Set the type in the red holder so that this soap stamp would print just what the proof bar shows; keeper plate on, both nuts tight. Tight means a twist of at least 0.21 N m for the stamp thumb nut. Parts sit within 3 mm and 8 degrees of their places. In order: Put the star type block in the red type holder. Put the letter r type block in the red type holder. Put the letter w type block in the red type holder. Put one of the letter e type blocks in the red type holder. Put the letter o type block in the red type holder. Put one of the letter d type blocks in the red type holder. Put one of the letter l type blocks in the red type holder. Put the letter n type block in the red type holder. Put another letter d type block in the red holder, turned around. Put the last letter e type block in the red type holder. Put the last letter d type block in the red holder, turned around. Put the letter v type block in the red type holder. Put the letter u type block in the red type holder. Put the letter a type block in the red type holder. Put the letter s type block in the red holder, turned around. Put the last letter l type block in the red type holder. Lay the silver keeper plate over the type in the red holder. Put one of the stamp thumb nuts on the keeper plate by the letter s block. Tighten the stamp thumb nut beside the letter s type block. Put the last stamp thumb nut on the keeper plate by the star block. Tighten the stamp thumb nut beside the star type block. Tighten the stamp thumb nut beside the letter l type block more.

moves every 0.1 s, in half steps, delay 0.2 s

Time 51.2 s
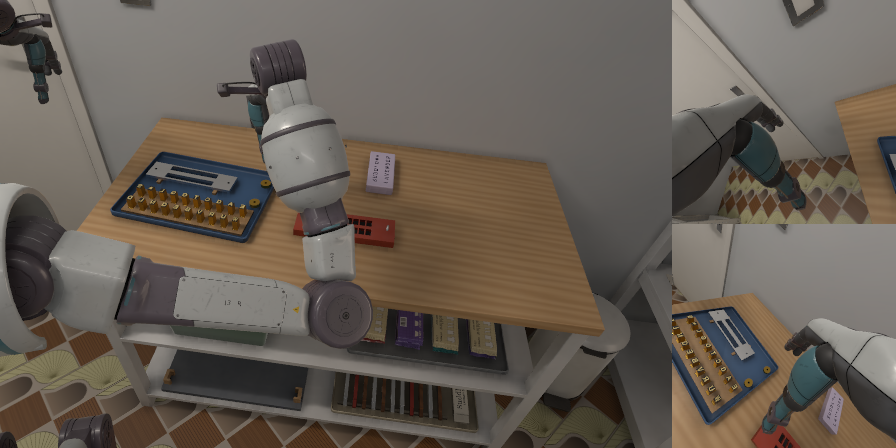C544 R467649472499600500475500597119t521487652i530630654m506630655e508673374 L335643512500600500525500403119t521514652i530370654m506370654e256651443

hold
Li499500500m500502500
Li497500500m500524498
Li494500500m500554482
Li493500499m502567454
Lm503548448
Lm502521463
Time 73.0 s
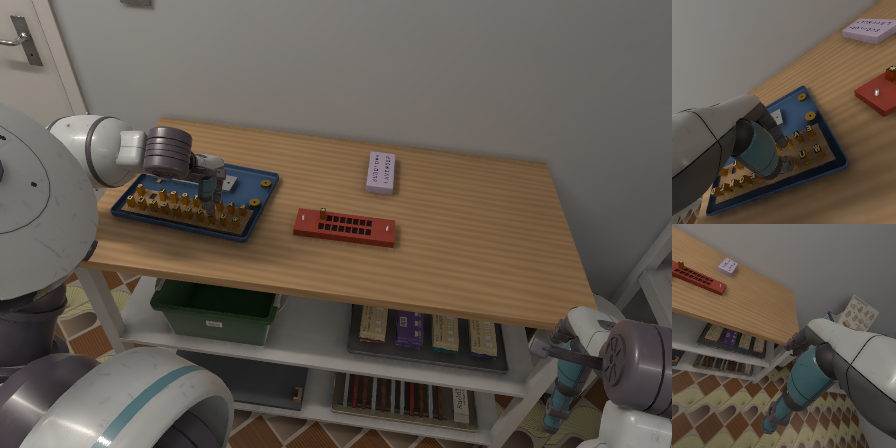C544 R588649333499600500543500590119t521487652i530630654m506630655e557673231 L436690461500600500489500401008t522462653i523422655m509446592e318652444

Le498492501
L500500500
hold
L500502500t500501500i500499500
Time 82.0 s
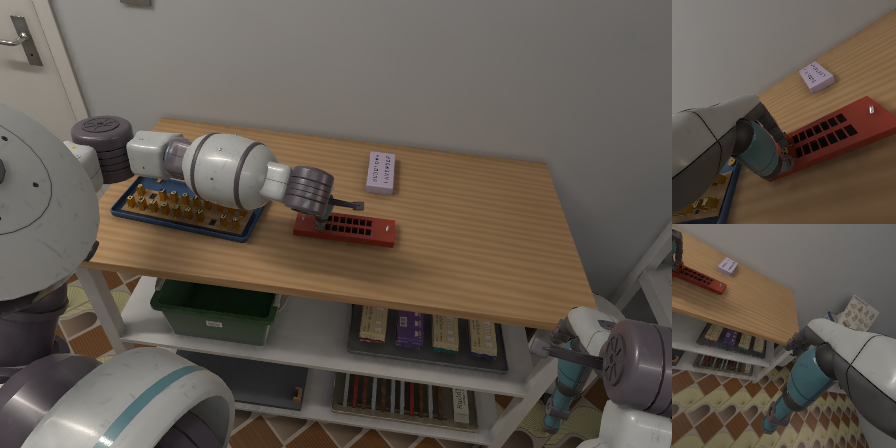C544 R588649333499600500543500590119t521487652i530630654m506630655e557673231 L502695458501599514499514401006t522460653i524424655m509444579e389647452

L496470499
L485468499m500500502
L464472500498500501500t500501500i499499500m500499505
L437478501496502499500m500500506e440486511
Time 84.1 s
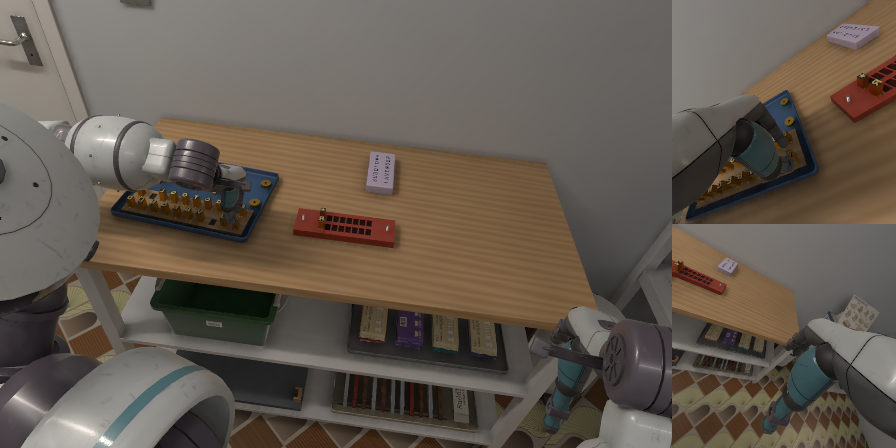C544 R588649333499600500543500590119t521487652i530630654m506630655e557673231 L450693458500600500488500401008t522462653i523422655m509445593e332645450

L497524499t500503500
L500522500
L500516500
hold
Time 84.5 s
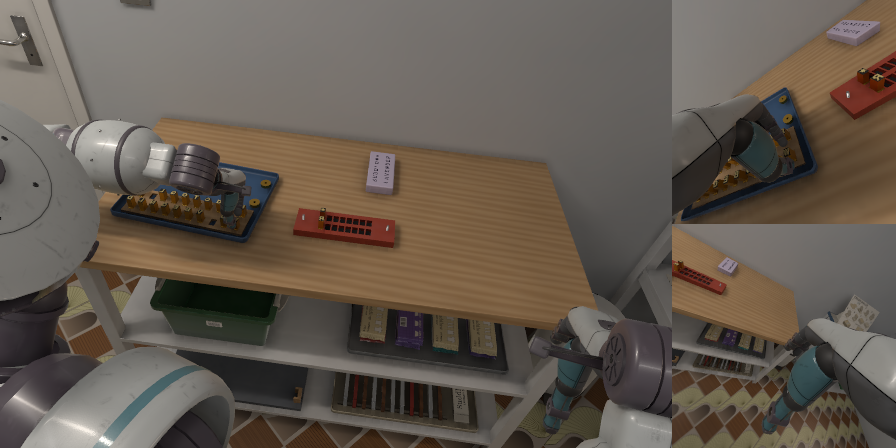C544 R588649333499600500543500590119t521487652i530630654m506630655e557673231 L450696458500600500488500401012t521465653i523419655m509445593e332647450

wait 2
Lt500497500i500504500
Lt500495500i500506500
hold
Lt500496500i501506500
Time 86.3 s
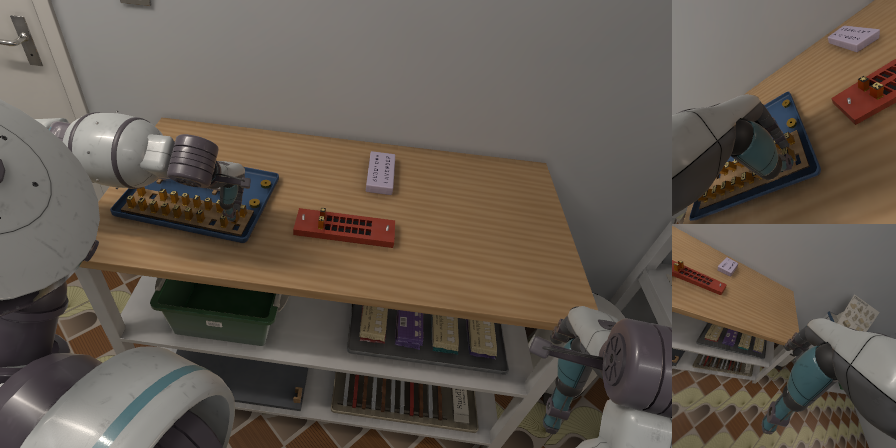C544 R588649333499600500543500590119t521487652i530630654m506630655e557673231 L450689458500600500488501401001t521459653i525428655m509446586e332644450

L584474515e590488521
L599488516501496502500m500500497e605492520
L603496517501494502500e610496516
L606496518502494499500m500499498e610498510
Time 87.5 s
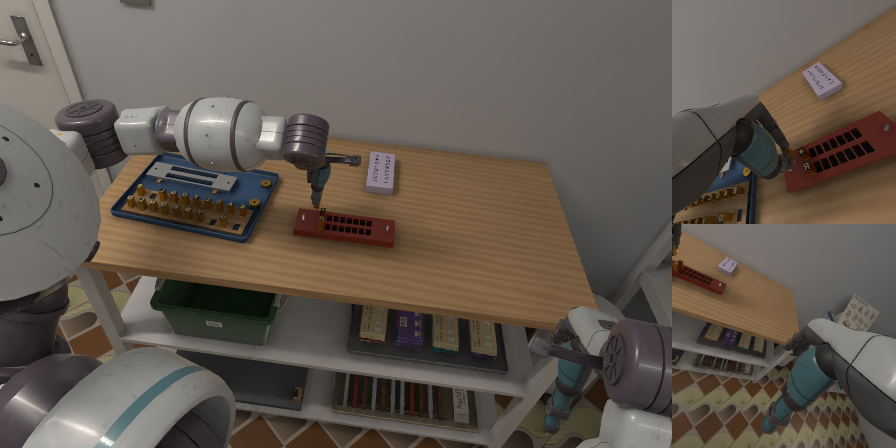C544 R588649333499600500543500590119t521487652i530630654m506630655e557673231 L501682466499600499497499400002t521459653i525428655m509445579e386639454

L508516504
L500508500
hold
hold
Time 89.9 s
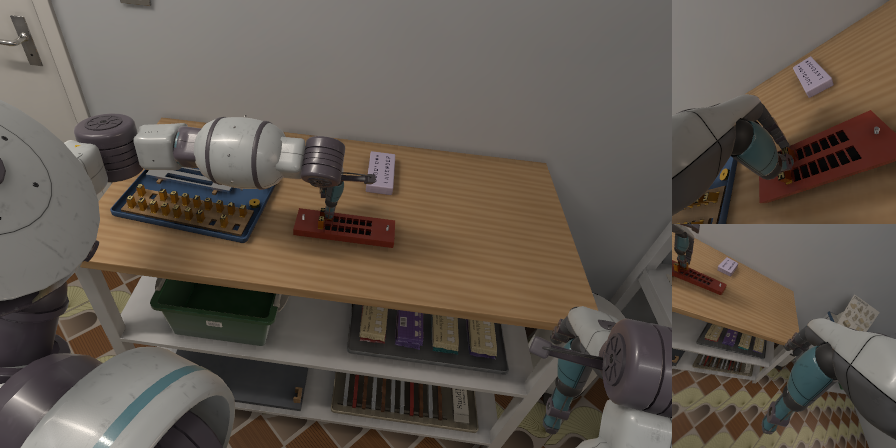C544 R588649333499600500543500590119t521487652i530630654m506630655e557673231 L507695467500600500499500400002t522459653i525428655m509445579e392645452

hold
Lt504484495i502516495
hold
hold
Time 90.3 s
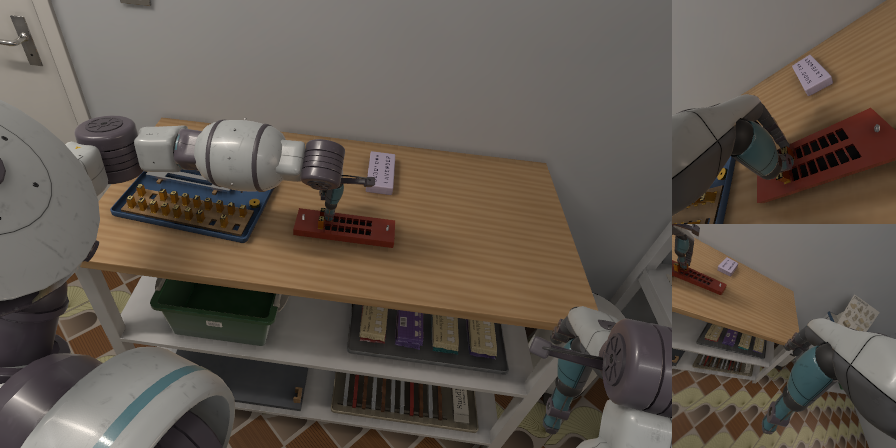C544 R588649333499600500543500590119t521487652i530630654m506630655e557673231 L507696467500600500499500400002t522459653i525428655m509445579e392646452

hold
Lt502488497i502512496
Lt501496499i501504499
Lt500501500i500499500
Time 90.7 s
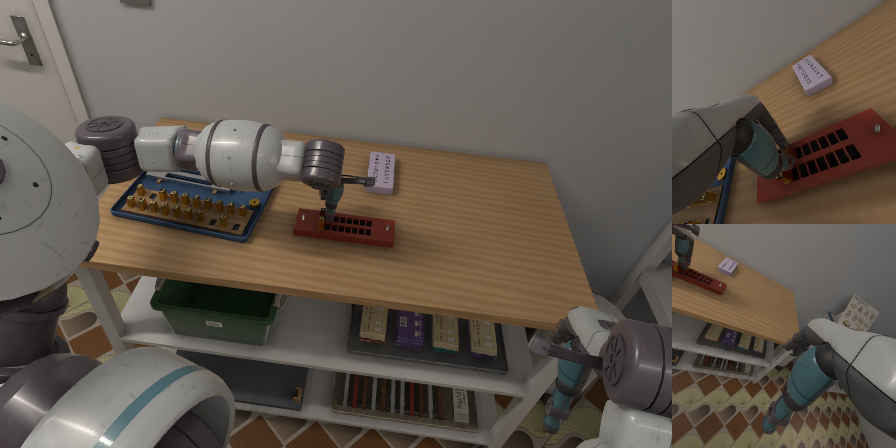C544 R588649333499600500543500590119t521487652i530630654m506630655e557673231 L507696467500600500499500400002t523459653i524428655m509445579e392646452

hold
Lt500501500i500499500
hold
Lt500502500i499498500
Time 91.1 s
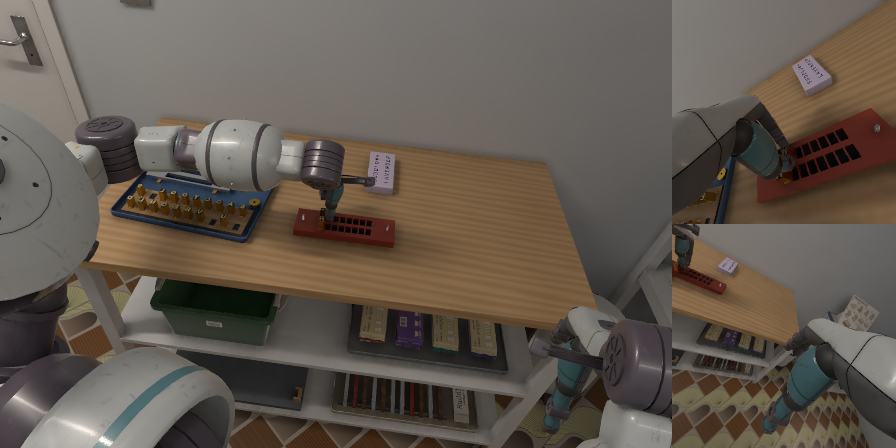C544 R588649333499600500543500590119t521487652i530630654m506630655e557673231 L507696467500600500499500400005t523461653i524426655m509445579e392646452

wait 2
Li500498500m500500502
Lt499500500
L500494500t499499500m500501509
L500486500m500501506
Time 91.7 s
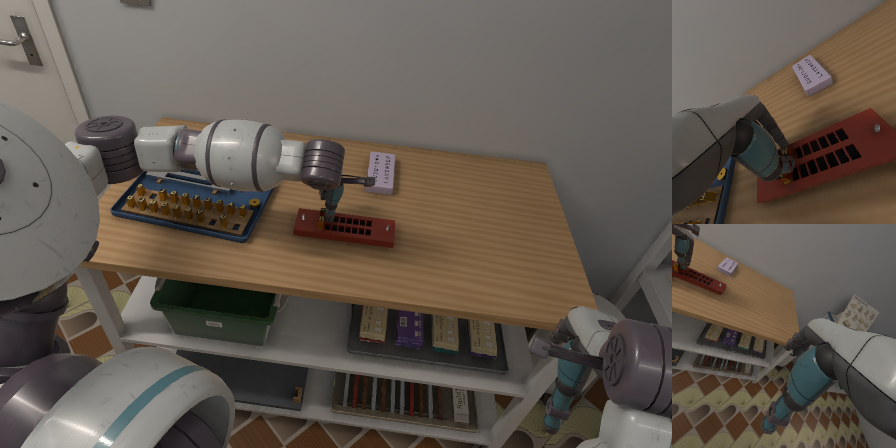C544 R588649333499600500543500590119t521487652i530630654m506630655e557673231 L507696467500600500499500400008t523462653i524424655m509445579e392646452

L500476500t499499500m500500509
L497470499m500500506
L489468500m500501504
L477468500m499500503e475482507
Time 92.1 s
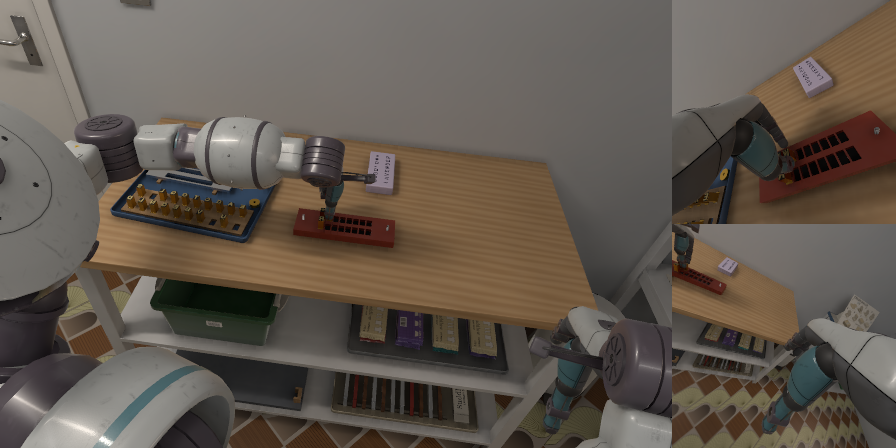C544 R588649333499600500543500590119t521487652i530630654m506630655e557673231 L507693468500600500499500400007t522462653i524423655m509446587e392645452

L449476499e451484511
L423482499500502500500m500499501e428488513
L402492499500504500500e407496512
L396496499e394502508
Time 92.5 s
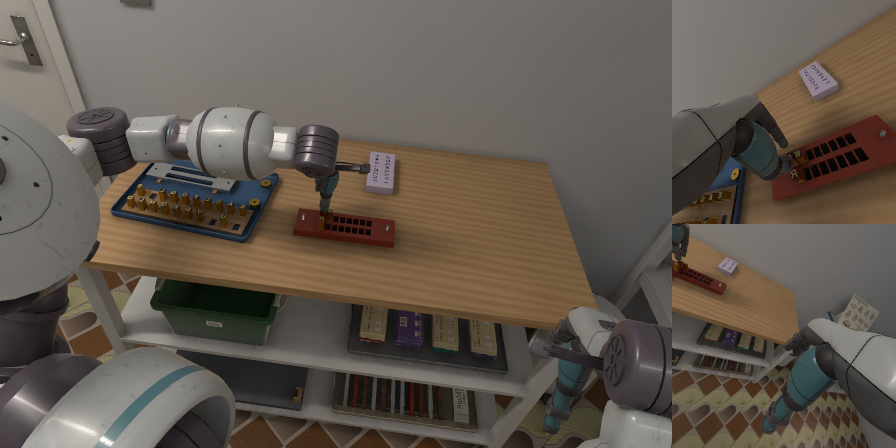C544 R588649333499600500543500590119t521487652i530630654m506630655e557673231 L502687467500600500499500400007t522462653i524423655m508446592e387642453

L391500498498504501500e391504503
L391500498498504501500e391500498
L391500498499504503500e385500494
L391502496499504503500e385502487
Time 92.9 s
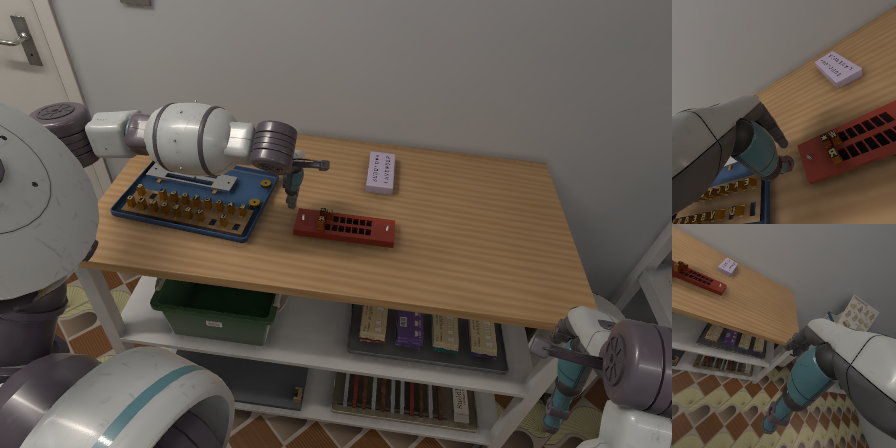C544 R588649333499600500543500590119t521487652i530630654m506630655e557673231 L482686467501600500496500400007t522461653i524423655m509445593e366642455

L391502498498504501500e385498481
L391502498498504501500e383498475
L391500498498504501500e383494469
L393500497498504501500e387492463
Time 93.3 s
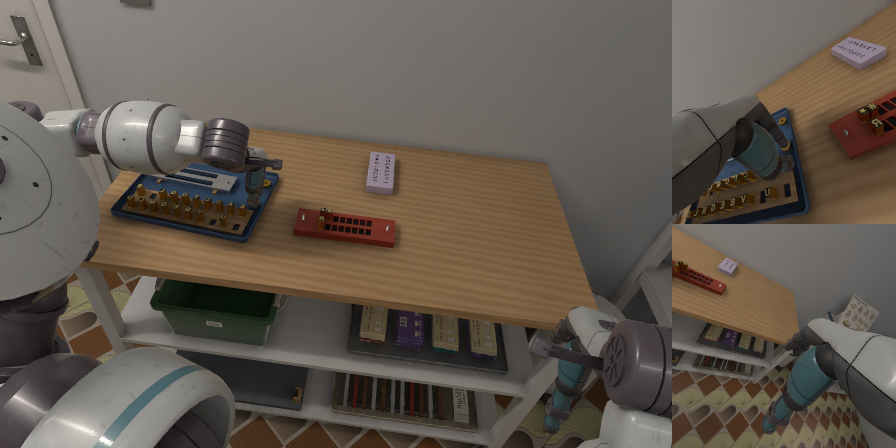C544 R588649333499600500543500590119t521487652i530630654m506630655e557673231 L460686467501600500493500400007t522461653i524423655m509445593e343642453

L393500497499504503500e385494458
L393502497501504502500e387492451
L393506497500504500500e388492442
L397512498e393492438
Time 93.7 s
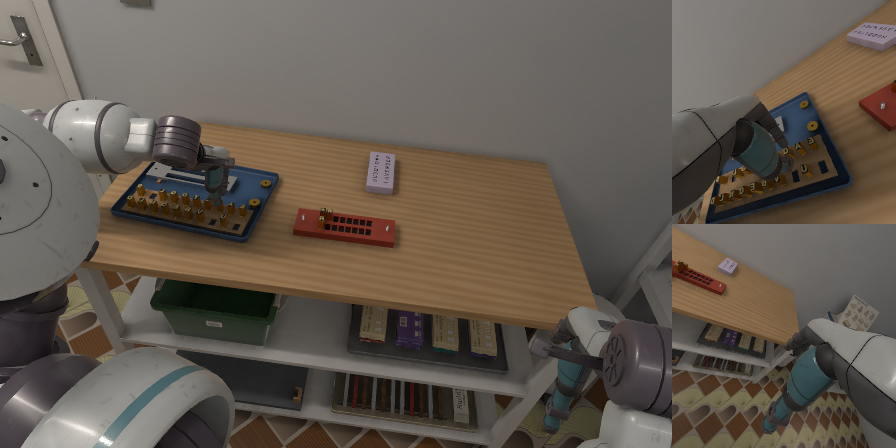C544 R588649333499600500543500590119t521487652i530630654m506630655e557673231 L438686466500600500490500400007t522461653i524423655m509445593e319641446

L413518499498502501500e410494443
L434524500
L464526500
L485524499
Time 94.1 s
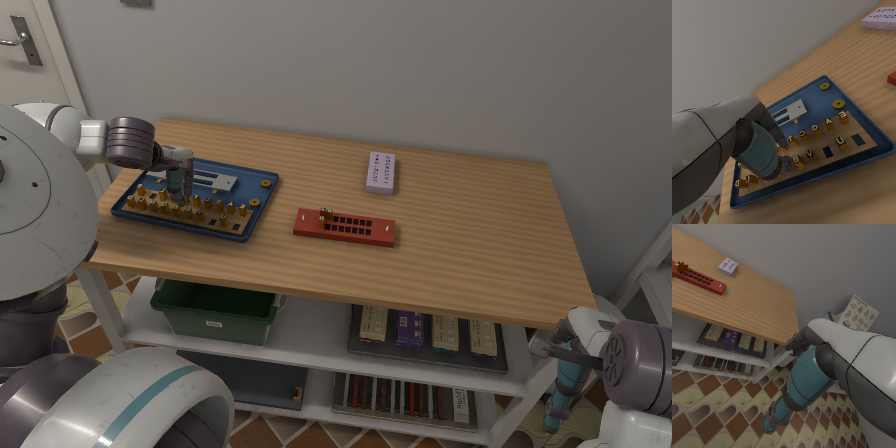C544 R588649333499600500543500590119t521487652i530630654m506630655e557673231 L417688466500600500488500401007t522461653i524423655m509445593e297639434

L498516501
hold
L500500500
hold
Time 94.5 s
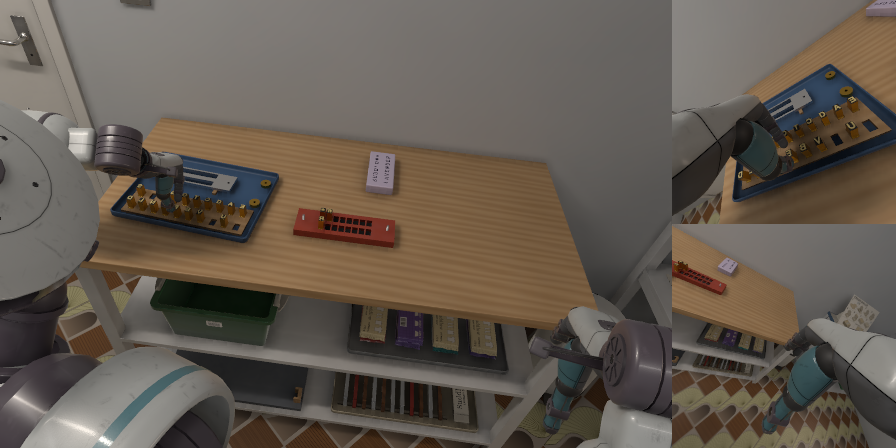C544 R588649333499600500543500590119t521487652i530630654m506630655e557673231 L412693466500600500488500401007t522461653i524423655m509445593e292640430

L500500500t500501500i500499499
L501508502t500504500i499496499
L501518502
L498524501
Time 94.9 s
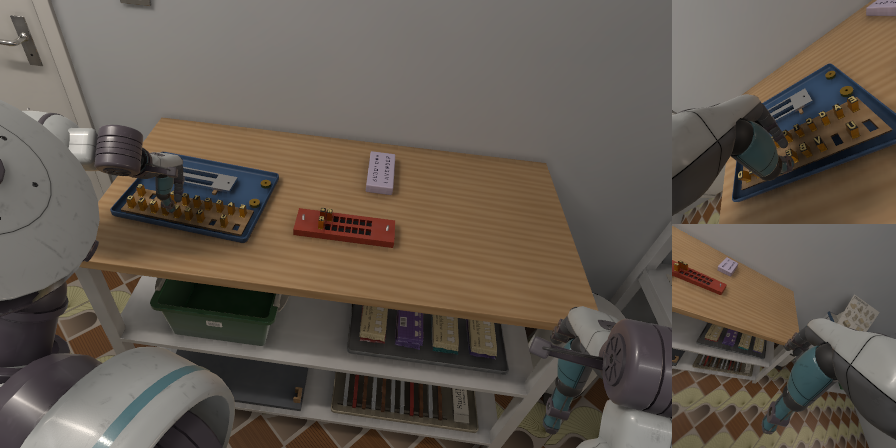C544 R588649333499600500543500590119t521487652i530630654m506630655e557673231 L412693466500600500488500401007t522462653i524423655m509445593e292640430

L498522501
L500514500
hold
hold
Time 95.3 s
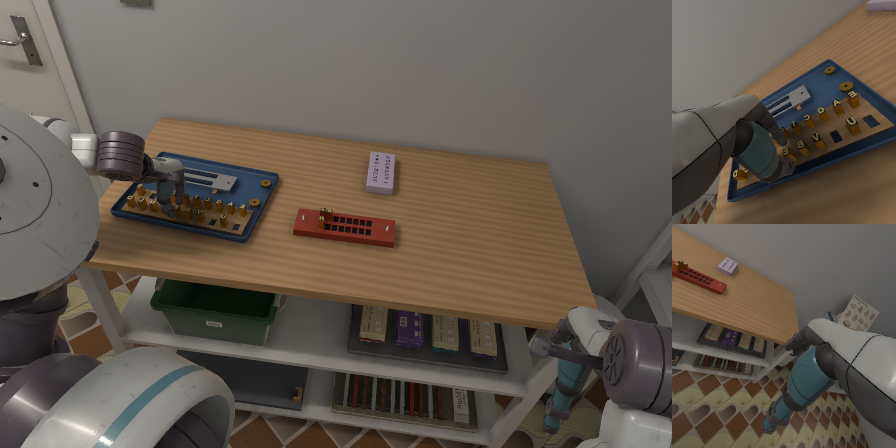C544 R588649333499600500543500590119t521487652i530630654m506630655e557673231 L412697466500600500488500401013t521465653i523419654m509445593e292642430

hold
Lt500497500i500502500
Lt500495500i500503500
Li500503500
Lt500496500i500504500
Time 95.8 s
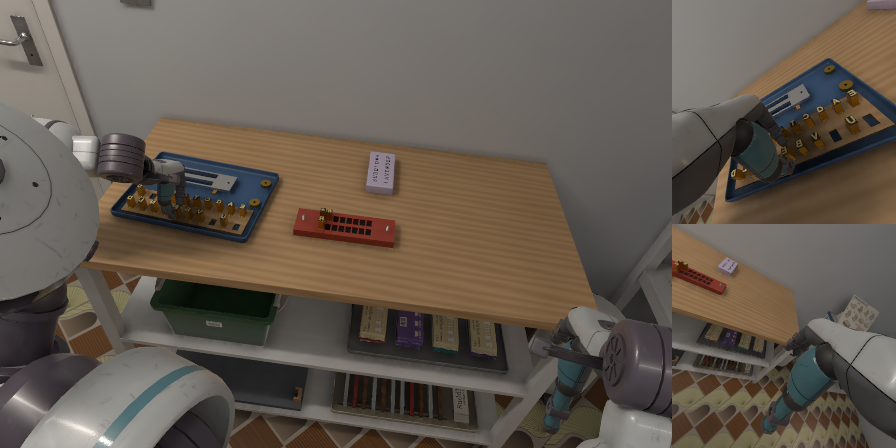C544 R588649333499600500543500590119t521487652i530630654m506630655e557673231 L412698466500600500488500401011t521464653i523420654m509445593e292642430

Lt500497500
Lt500497500i501504500
Lt500497500i501504500
Lt500496500i500499500
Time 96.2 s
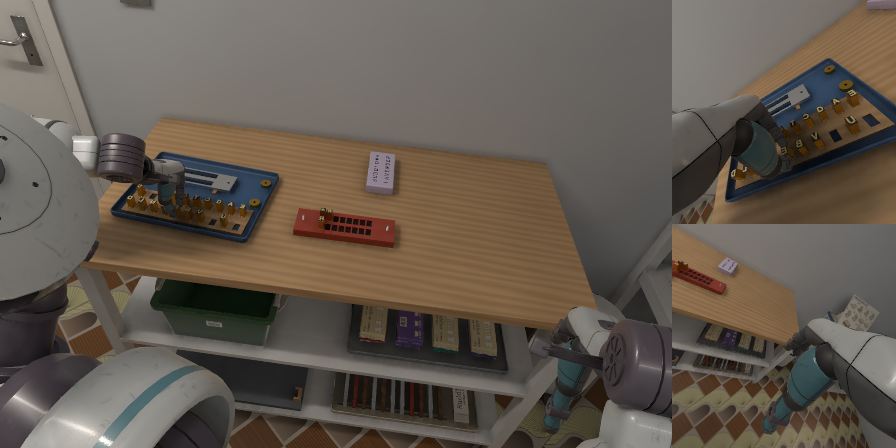C544 R588649333499600500543500590119t521487652i530630654m506630655e557673231 L412697466500600500488500401004t522459653i524423655m509445593e292642430

L500496500t500495499i500505499m500500499
L500492500t501490496i502512496m500501496
L500486500t502485495i503518494
L500480500m500500496
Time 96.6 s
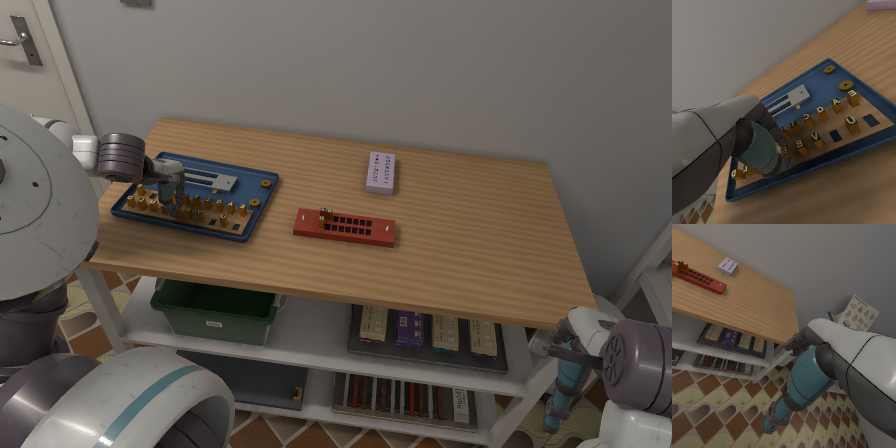C544 R588649333499600500543500590119t521487652i530630654m506630655e557673231 L412697466500600500488500401002t522457653i524424655m509445592e292642430

L500472500t501484495m500500496
L500464500m500500496
L502458499m500500496e504478505
L508452499t502485495m500500496
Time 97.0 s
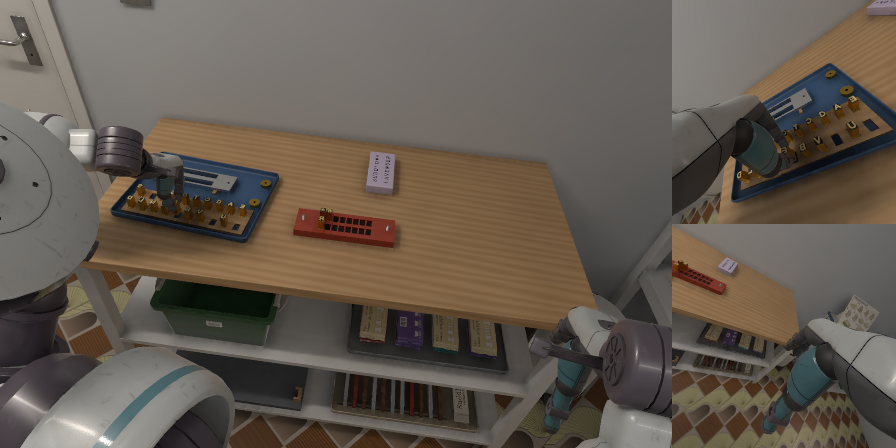C544 R588649333499600500543500590119t521487652i530630654m506630655e557673231 L412692466500600500488500401000t521456653i524426654m509446587e292641430

L527454499502500499500
L557464495502498499500m500500496
L586476491503498501500
L603486491504498501500e607504564
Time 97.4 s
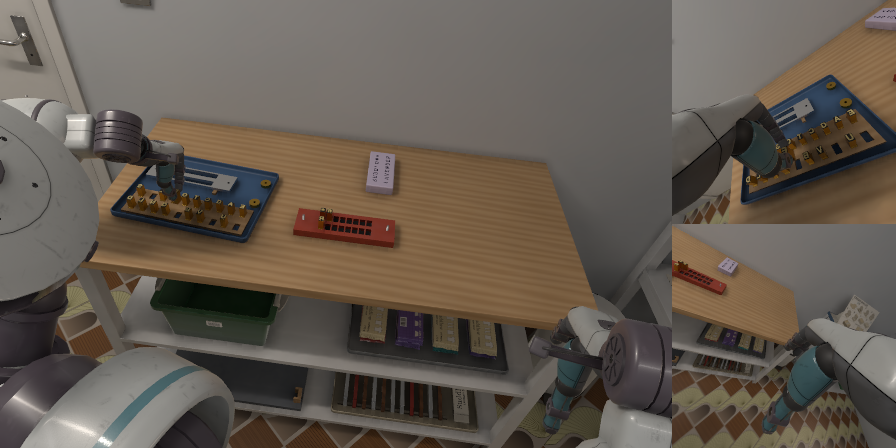C544 R588649333499600500543500590119t521487652i530630654m506630655e557673231 L415683466501600501488501401000t521456652i524426654m509446582e294638432

L609496491504496501500m500498498e613504562
L611498490506496498500e621506555
L610500489506496498500e623508548
L610500489506496500500e625506541
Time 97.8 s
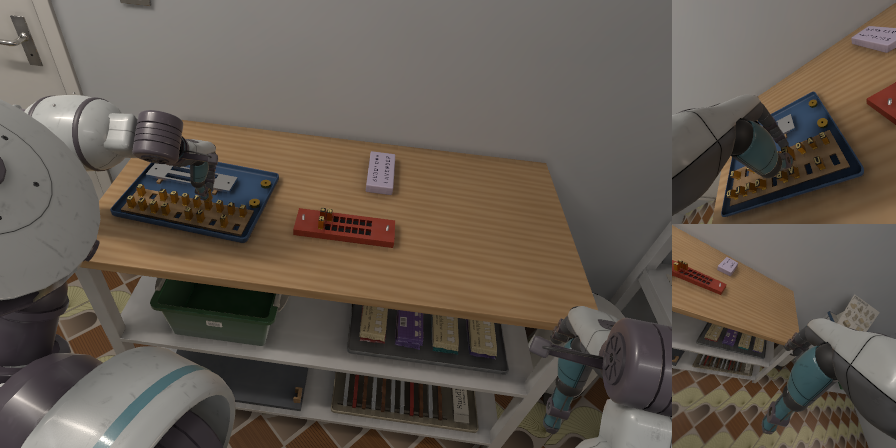C544 R588649333499600500543500590119t521487652i530630654m506630655e557673231 L436681464501600503491503400001t521456652i524426654m509445579e315638444

L610500489506496500500e620506534
L610498489506498500500e619506526
L611498490506498498500e621500519
L611500490506496498500e619500513
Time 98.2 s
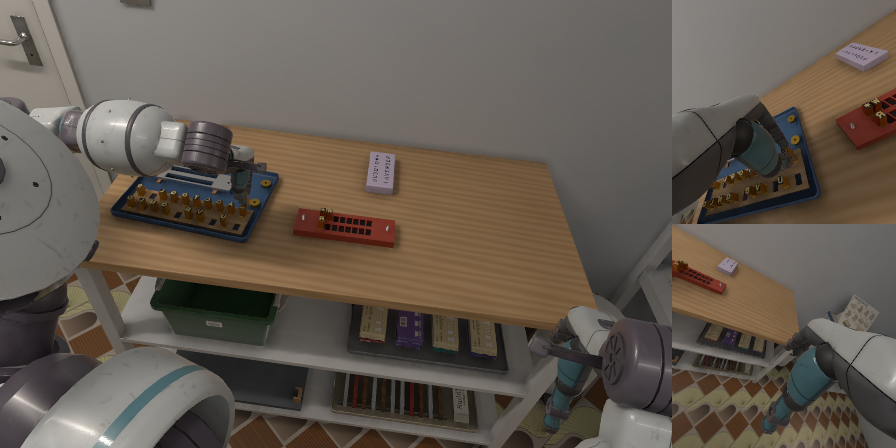C544 R588649333499600500543500590119t521487652i530630654m506630655e557673231 L459681462501600507493507400001t521456652i524426654m509444578e340640453

L611500490506496498500e619500507
L610500489506496500500e617500501
L606502488506498498500e611500495
L600504490506498498500e605498491
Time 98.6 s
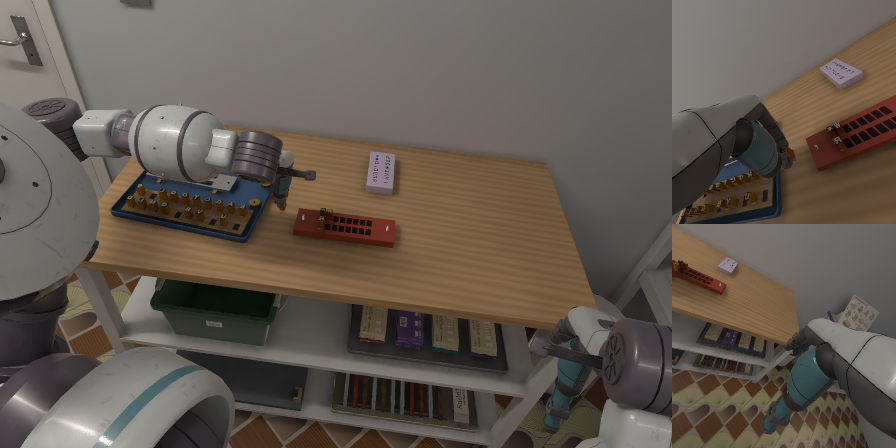C544 R588649333499600500543500590119t521487652i530630654m506630655e557673231 L482681460501599510496510401001t521456652i524426654m509444578e365640455

L588508492
L572512494504498499500t503485495
L549516495
L525520498
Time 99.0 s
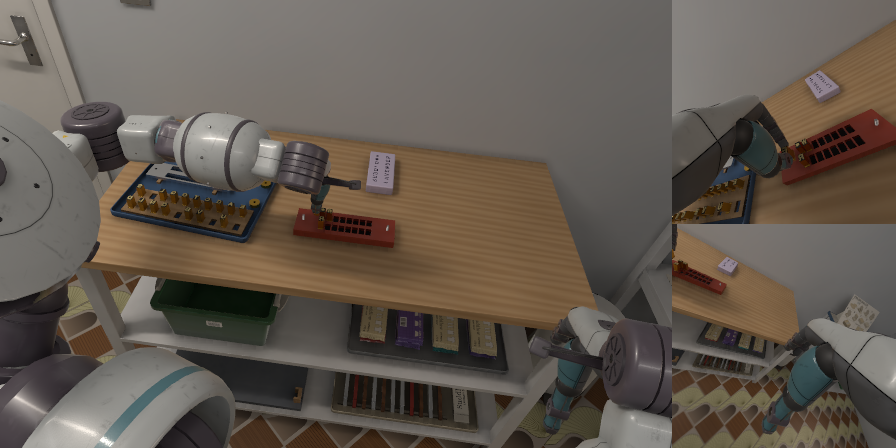C544 R588649333499600500543500590119t521487652i530630654m506630655e557673231 L501682458501599513497513401001t521456652i524426654m509444578e387640454

L506516500
hold
hold
L500500500
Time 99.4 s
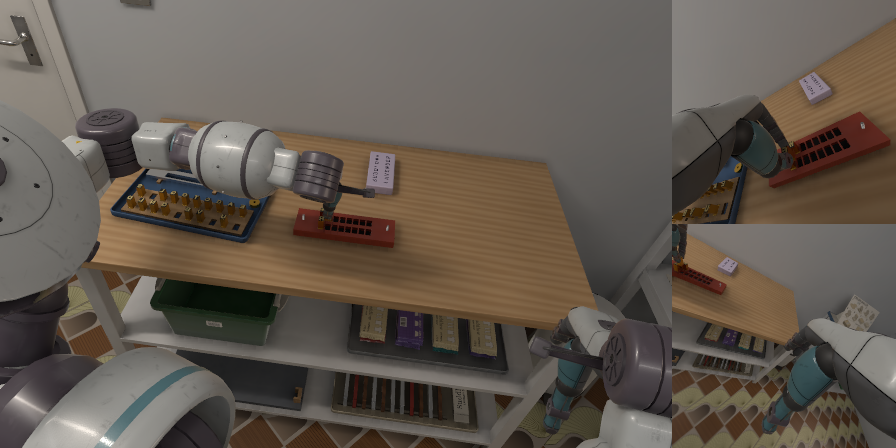C544 R588649333499600500543500590119t521487652i530630654m506630655e557673231 L506685457501599514498514401001t522456652i524426654m509444578e393642452

hold
L500502500502500499500
L499506503504498499500
L499510503
L500510500
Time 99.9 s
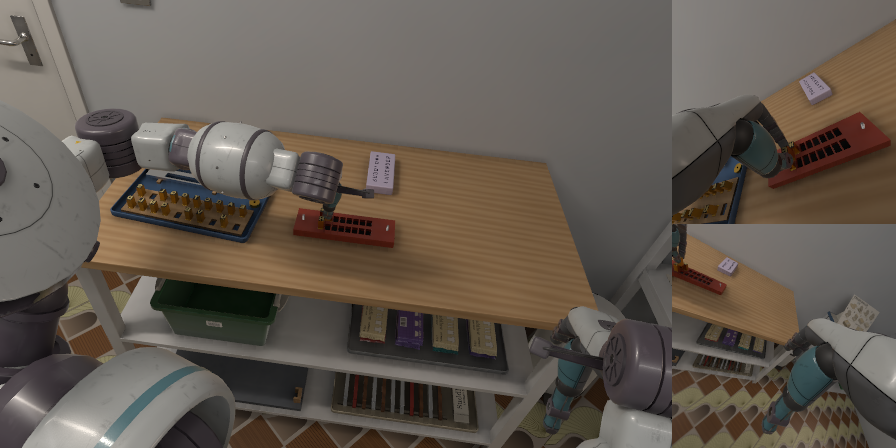C544 R588649333499600500543500590119t521487652i530630654m506630655e557673231 L506686458502599515498515401001t522456652i524426654m509444578e393642452

L500510500e500498500
L500510500
L500510500
L500512500
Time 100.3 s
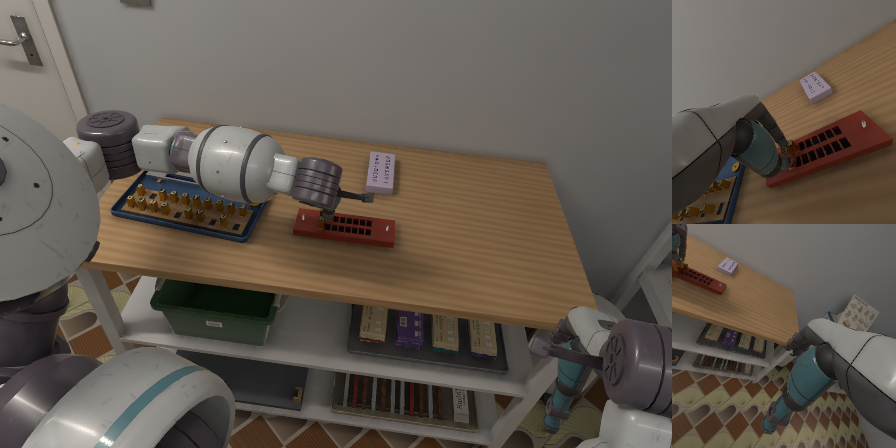C544 R588649333499600500543500590119t521487652i530630654m506630655e557673231 L506688458502599516499516401001t522456652i524426654m509444578e393643452

L500510500
L500510500
L500510500
L500512500
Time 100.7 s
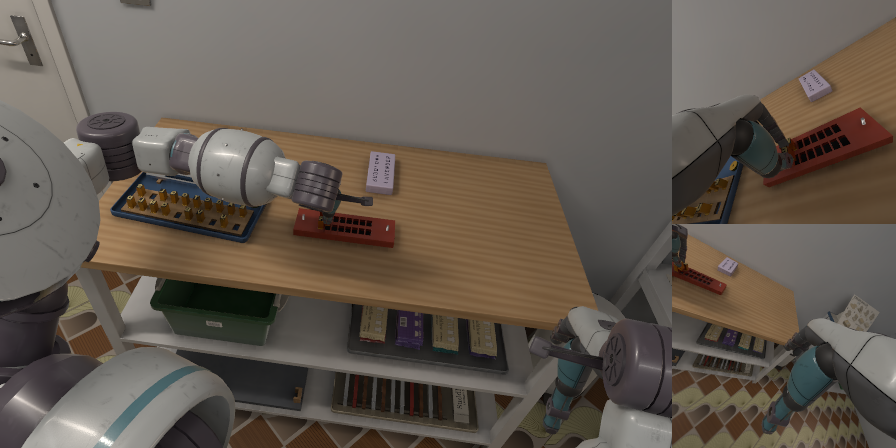C544 R588649333499600500543500590119t521487652i530630654m506630655e557673231 L506690458502599516499516401001t522456652i524426654m509444578e393644452

L500512500
L500512500
L500510500
L500510500
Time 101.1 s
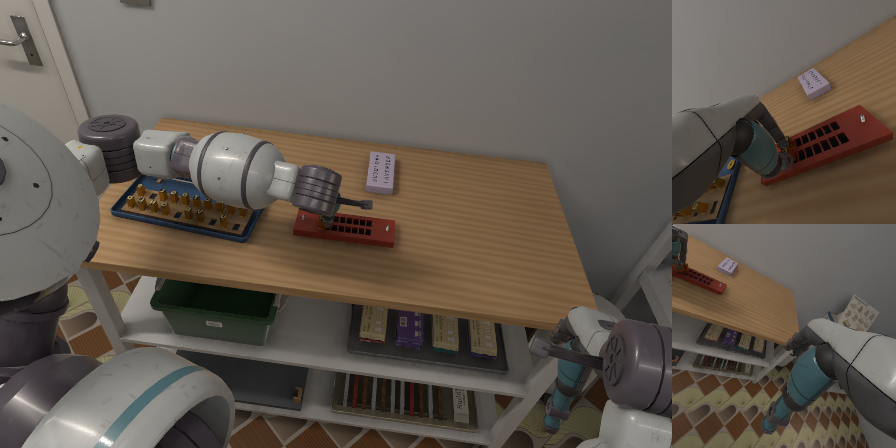C544 R588649333499600500543500590119t521487652i530630654m506630655e557673231 L506693458502599516499516401001t522456652i524426654m509444578e393646452

L500510500
L500512500
hold
L500504500
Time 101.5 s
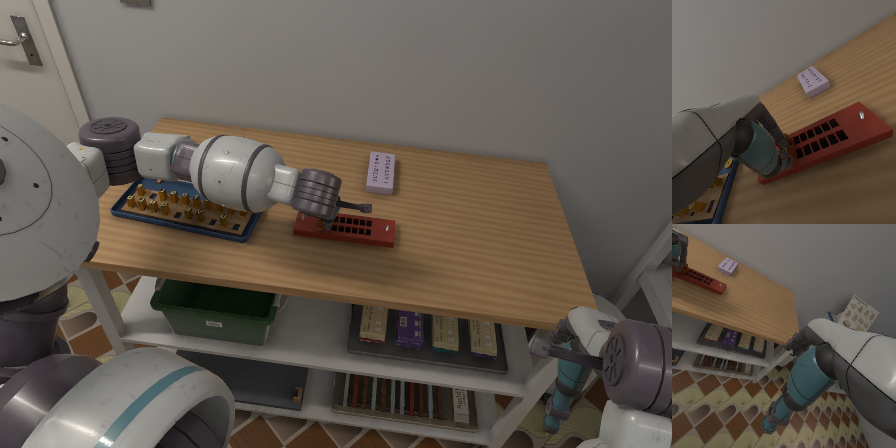C544 R588649333499600500543500590119t521487652i530630654m506630655e557673231 L506695458502599516499516401001t522456652i524426654m509444578e393647452

L500500500
hold
hold
hold
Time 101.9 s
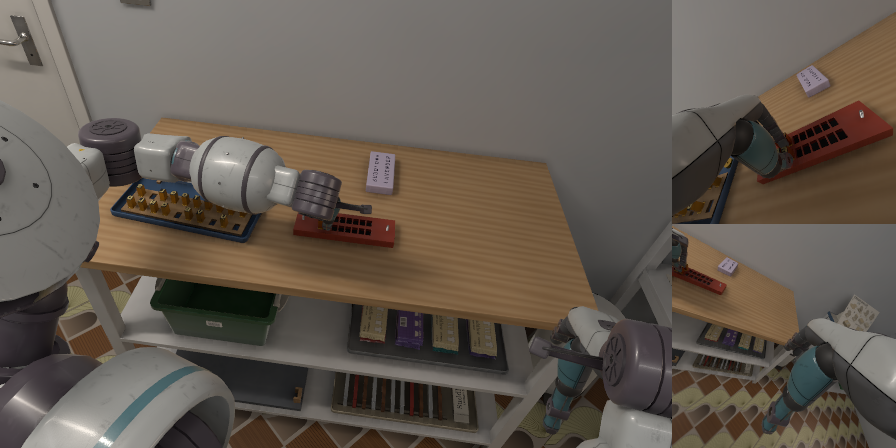C544 R588649333499600500543500590119t521487652i530630654m506630655e557673231 L506695458502599516499516401001t522456652i524426654m509444578e393648452

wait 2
Lt502491497i501510497
Lt500498500i500502500
Lt500501500i500499500
hold
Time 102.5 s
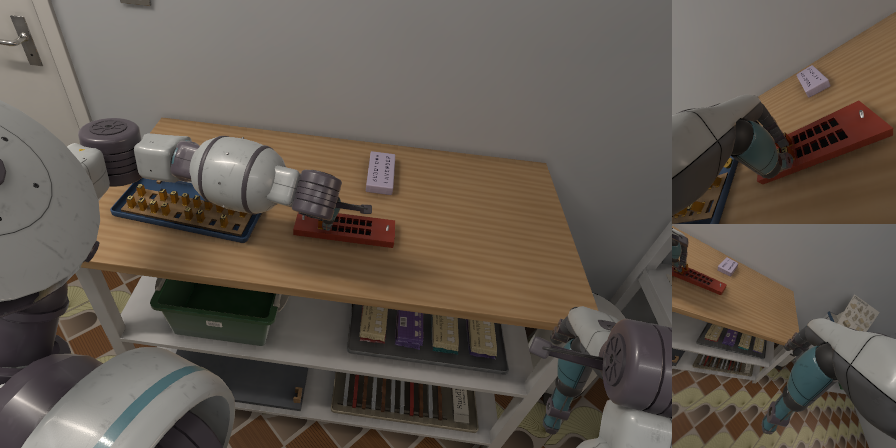C544 R588649333499600500543500590119t521487652i530630654m506630655e557673231 L506695458502599516499516401002t522457652i524426654m509444578e393648452

Lt500501500i500499500
hold
L498498501
L498492501i500500499
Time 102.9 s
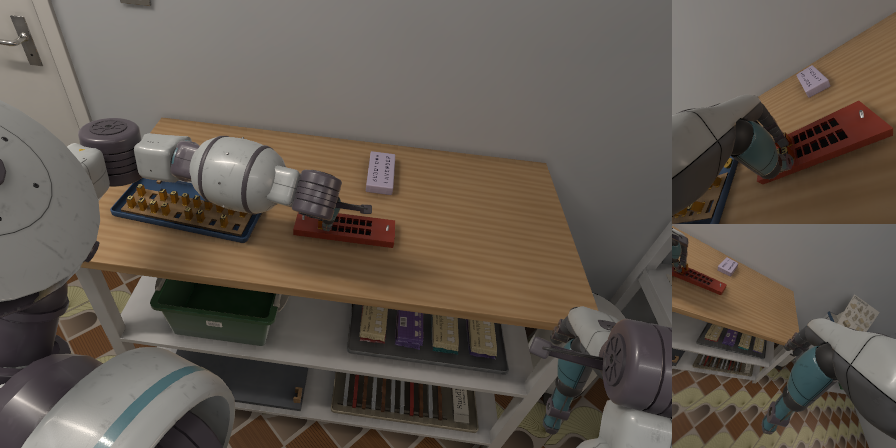C544 R588649333499600500543500590119t521487652i530630654m506630655e557673231 L506695458502599516499516401004t522458653i524424655m509444578e393648452

L500484500
L500476500
L496470501
L486468503t500501500i500500501m500500502
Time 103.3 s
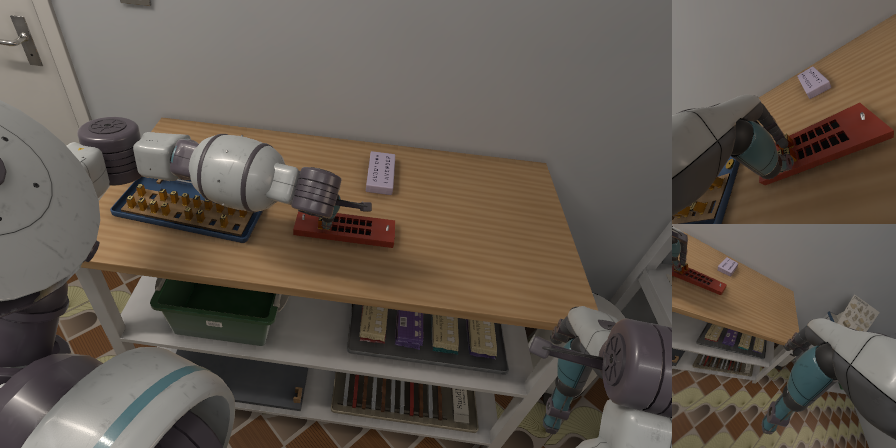C544 R588649333499600500543500590119t521487652i530630654m506630655e557673231 L506693458502599516499516401005t521459653i524424654m509444578e393647452

L468470507t500502500i500499501m500503506
L441480512498502501500t500503500m500502510e441486512
L417488519496502501500m500501505e416486515
L404494521494502500500m500500503e398494513
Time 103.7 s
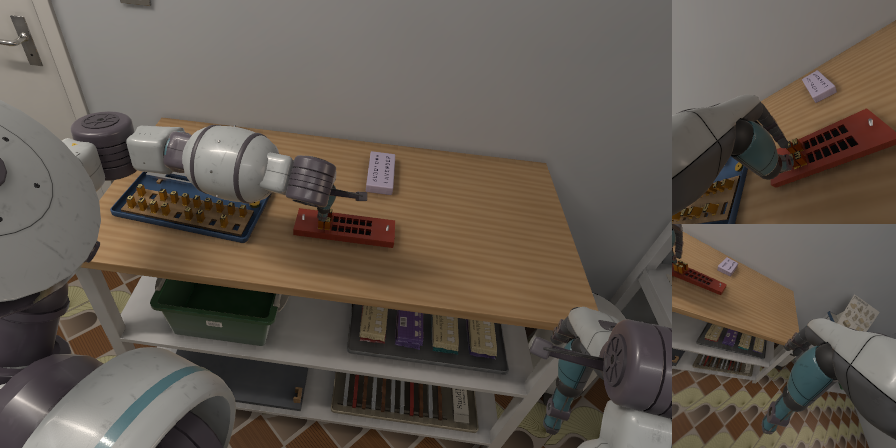C544 R588649333499600500543500590119t521487652i530630654m506630655e557673231 L502687459502599516499516401005t521460653i524423655m509446582e390645453

L398496523494504500500m500500503e390500507
L396498524494504502500m500500503e386500502
L396500524494504502500i499499500m500500503e389498497
L397502521492504501500m500500503e387494491
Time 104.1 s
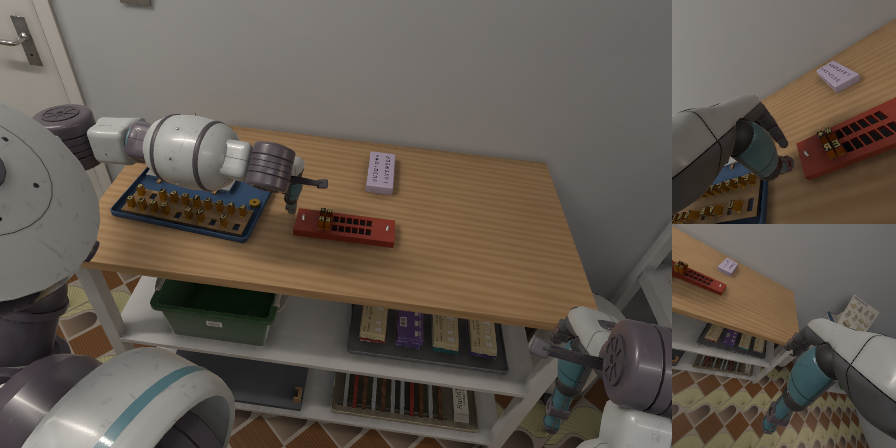C544 R588649333499600500543500590119t521487652i530630654m506630655e557673231 L482686463502599512496513401007t521461653i524423655m509446588e370643455

L396502524492504501500
L396498524494504502500m499499503
L396500524494504502500e387494474
L395500522494504502500e385488468
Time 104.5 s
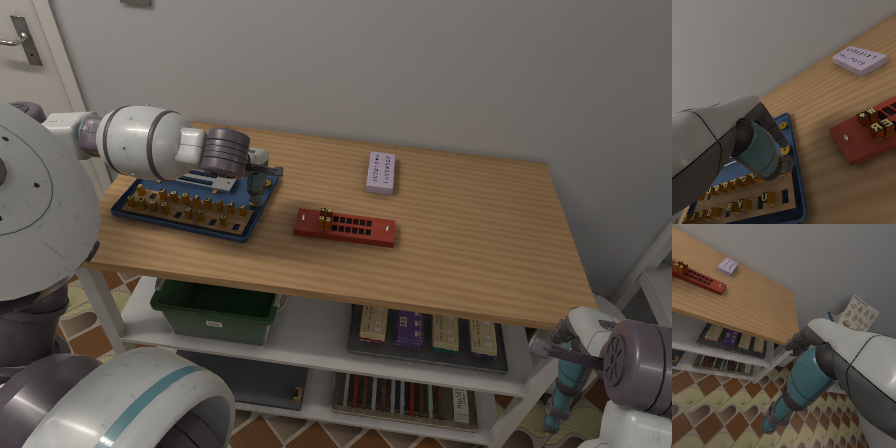C544 R588649333499600500543500590119t521487652i530630654m506630655e557673231 L461686468502600508493508401007t521461653i523422655m509446592e346642454

L395500522492504503500e387488463
L396500524492504503500e392492458
L398502523494504500500e396492452
L398506523496504499500e398490447
